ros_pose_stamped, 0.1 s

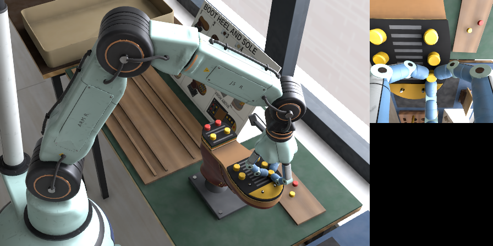R 417 -222 1025, 1 0 -100, 87 -49 1, 11, tips 0 -13 132, 11 7 132, -13 7 132. Base. Camera -129 -738 1947, 35 60 -72, 86 -50 1
pose: {position: {x: 0.4171, y: -0.2225, z: 1.0248}, orientation: {x: 0.863, y: 0.505, z: 0.002, w: 0.003}}
gripper: {position: 0.0111}
thumb: {thumb_x: 0.0000, thumb_y: -0.0133, thumb_z: 0.1317}
index: {index_x: 0.0115, index_y: 0.0067, index_z: 0.1319}
middle: {middle_x: -0.0125, middle_y: 0.0065, middle_z: 0.1316}
base: {forward: 0.0000, left: 0.0000, turn_left: 0.000}

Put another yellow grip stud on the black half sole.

pose: {position: {x: 0.4171, y: -0.2225, z: 1.0241}, orientation: {x: 0.863, y: 0.505, z: 0.002, w: 0.003}}
gripper: {position: 0.0129}
thumb: {thumb_x: 0.0000, thumb_y: -0.0153, thumb_z: 0.1317}
index: {index_x: 0.0135, index_y: 0.0078, index_z: 0.1319}
middle: {middle_x: -0.0146, middle_y: 0.0070, middle_z: 0.1316}
base: {forward: -0.0001, left: 0.0000, turn_left: 0.000}
